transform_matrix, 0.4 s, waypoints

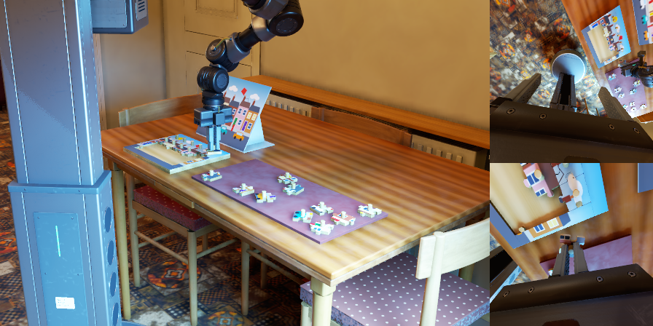R 330 -320 845, 0 0 -100, 57 -82 0, 10. L 316 27 1257, 0 0 -100, 0 -100 0, 110. Base. Camera -1392 -494 1420, 94 4 -34, 5 -100 1
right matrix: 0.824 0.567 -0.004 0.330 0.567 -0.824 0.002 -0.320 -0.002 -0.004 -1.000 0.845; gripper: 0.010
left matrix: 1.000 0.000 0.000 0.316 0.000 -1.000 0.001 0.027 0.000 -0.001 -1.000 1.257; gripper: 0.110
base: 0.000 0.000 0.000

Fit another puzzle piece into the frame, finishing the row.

right matrix: 0.476 0.879 -0.003 0.381 0.879 -0.476 0.001 -0.266 -0.001 -0.003 -1.000 0.838; gripper: 0.000
left matrix: 1.000 0.000 0.000 0.316 0.000 -1.000 0.000 0.027 0.000 0.000 -1.000 1.257
